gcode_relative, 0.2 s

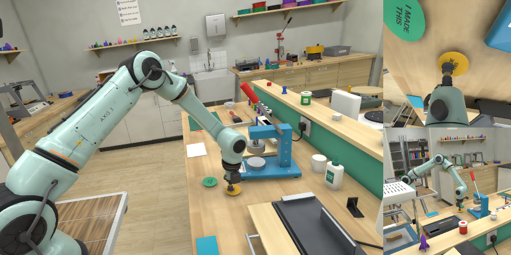R 723 273 875, -11 -1 -99, 94 31 -11, 40. Camera 605 -379 1423, 1 92 -39, 99 -7 -13

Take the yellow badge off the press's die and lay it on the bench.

G91 G1 X-5.9 Y5.1 Z24.6 A0.0 B-0.3 C0.0 S40.0
